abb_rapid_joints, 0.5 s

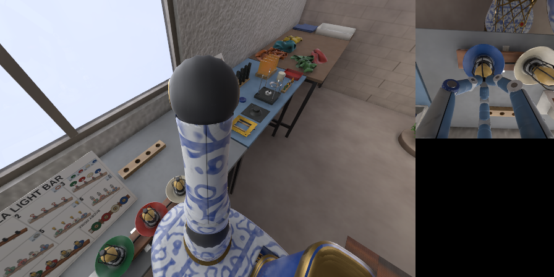R joints 49 8 1 133 0 39 -110, 274 -238 993, 1 -1 -100, 47 88 0, 10, tips 0 -13 146, 10 5 146, -13 6 146. Torso joints 581. Base. Camera -12 90 1602, 40 -51 -76, -78 -62 0
MoveAbsJ [48.8,7.8,0.6,132.5,0.2,38.9,-110.1], vmax, fine, tool0;
g_MoveTo 9.5;
Set_thumb [0.0,-13.3,145.8];
Set_index [9.5,4.9,145.6];
Set_middle [-12.7,6.5,145.7];
Set_torso [581.2];
Set_base [0.0,0.0,0.0];

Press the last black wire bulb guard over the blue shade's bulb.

MoveAbsJ [48.8,8.3,0.5,132.7,0.2,38.3,-110.1], vmax, fine, tool0;
g_MoveTo 6.9;
Set_thumb [0.0,6.4,134.6];
Set_index [-13.9,-8.4,127.9];
Set_middle [11.9,-6.8,128.2];
Set_base [0.0,-0.1,0.0];
